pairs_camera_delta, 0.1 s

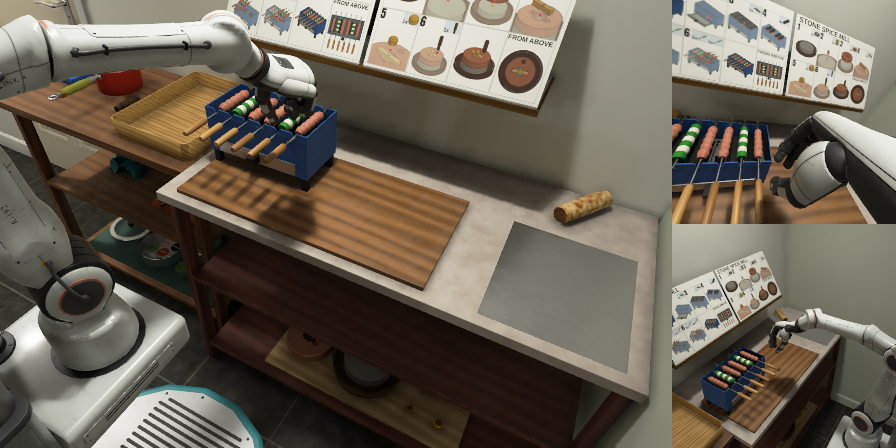R -120 -251 1081, -12 49 86, 83 -43 36, 24, tips 21 43 177, 33 89 178, 9 89 178, -14 57 94, -30 56 84. Base. Camera 1678, 3 -75 -66

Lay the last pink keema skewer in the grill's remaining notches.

position x=-1 y=+1 z=-2 rotation rx=-0.2 ry=-1.9 rz=-0.8 thumb thumb_x=+0 thumb_y=+0 thumb_z=+0 index index_x=+0 index_y=+0 index_z=+0 ring ring_x=+0 ring_y=+0 ring_z=-1 little little_x=+0 little_y=+0 little_z=+0 | base forward=+0 left=+0 turn_left=+0.0
